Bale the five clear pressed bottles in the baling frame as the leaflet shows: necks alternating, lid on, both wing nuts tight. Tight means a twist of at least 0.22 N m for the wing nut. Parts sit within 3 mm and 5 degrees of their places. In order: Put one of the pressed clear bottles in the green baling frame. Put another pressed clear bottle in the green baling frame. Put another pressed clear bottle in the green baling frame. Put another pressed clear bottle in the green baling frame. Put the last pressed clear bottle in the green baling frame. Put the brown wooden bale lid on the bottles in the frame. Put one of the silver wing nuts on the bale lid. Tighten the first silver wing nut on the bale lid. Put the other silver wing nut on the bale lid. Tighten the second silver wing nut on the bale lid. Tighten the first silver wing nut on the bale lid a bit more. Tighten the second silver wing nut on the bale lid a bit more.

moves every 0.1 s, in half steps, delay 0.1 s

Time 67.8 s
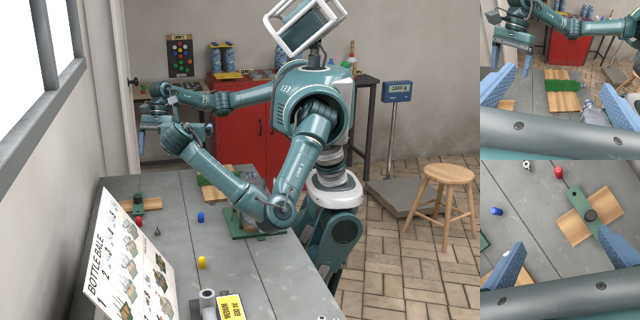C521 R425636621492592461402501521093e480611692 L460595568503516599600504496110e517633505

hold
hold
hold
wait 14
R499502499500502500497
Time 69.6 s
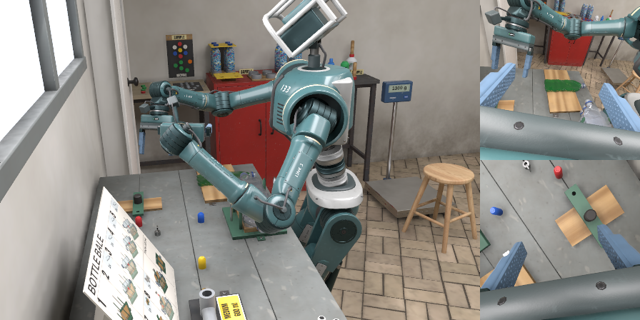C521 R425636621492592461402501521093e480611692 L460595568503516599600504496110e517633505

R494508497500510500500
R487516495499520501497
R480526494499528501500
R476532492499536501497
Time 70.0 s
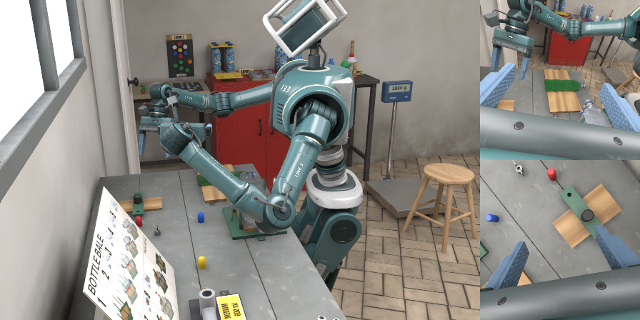C521 R423639620486591462406500534087e480613692 L460595568503516599600504496110e517633505

R475534491499540501500
R476532490499540501497
R476532492499538501500
R475532494499538501497
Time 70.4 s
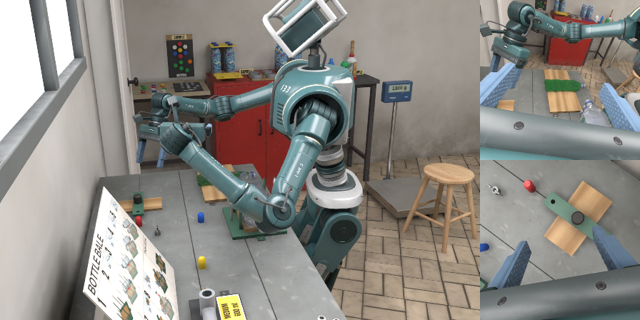C521 R418645618476591466417499556081e481615690 L460595568503516599600504496110e517633505

R476532492500538503500
R478534491500540503497
R476534492497540503500
R475532494497538503497
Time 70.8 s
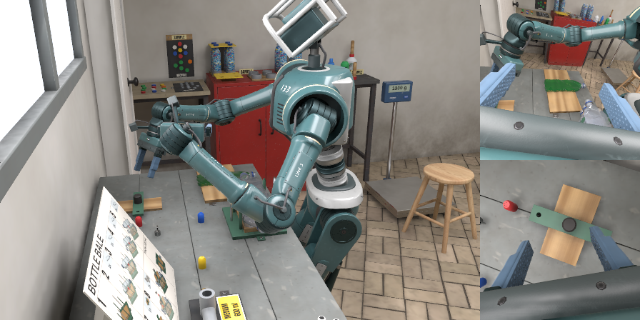C521 R413652617466590474437498578075e481618686 L460595568503516599600504496110e517633505

R476534495499538501500
R477534494499540501497
R477532494499540501500
R477532494500538503497
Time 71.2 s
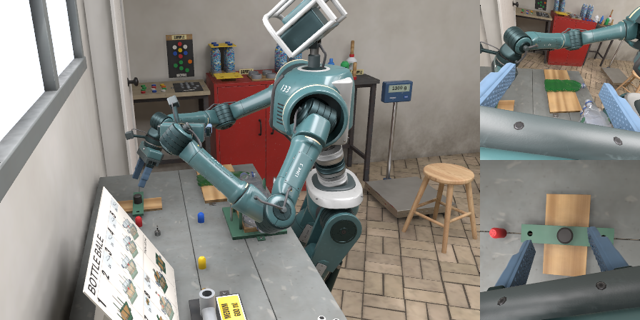C521 R408659616458589484462498592069e481620680 L460595568503516599600504496110e517633505

R482526495500530503500
R487520495499522501497
R493510498499512501500
R499502499500504500497
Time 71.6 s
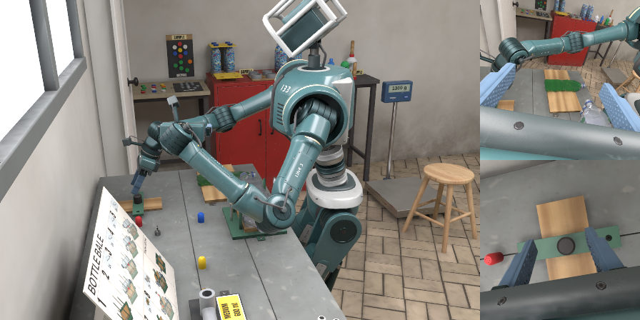C521 R405664615455589493481498598063e482621673 L460595568503516599600504496110e517633505

hold
R500500500500500500497
R499504501500500500495
R503522506
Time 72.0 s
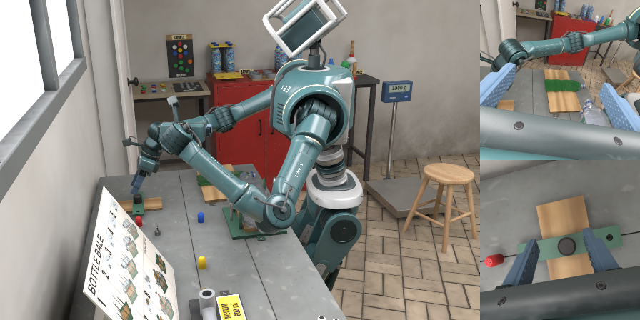C521 R405665615454589493482498598055e482621673 L460595568503516599600504496110e517633505

R508540509501502499500
R507548507
R504542504
R501526501499500499500
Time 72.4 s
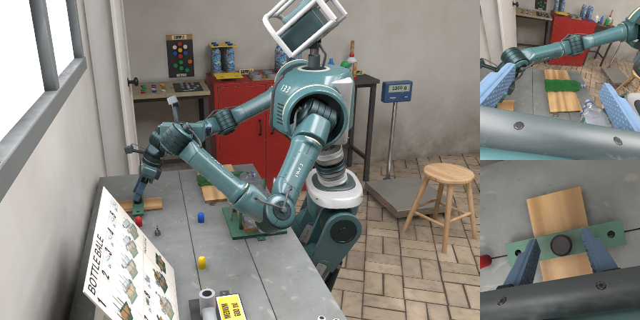C521 R406672617455589495483498599055e483624673 L460595568503516599600504496110e517633505

hold
hold
R501500499500500500460
R500500500500500500460
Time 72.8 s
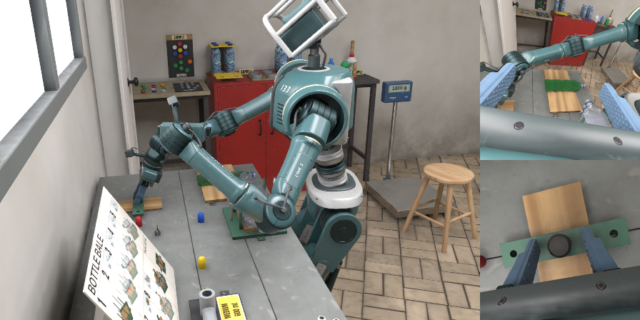C521 R406675617455589494483498599055e484625673 L460595568503516599600504496110e517633505

R500500500500500500460
R500500500500500500460
R500498500500500500463
hold
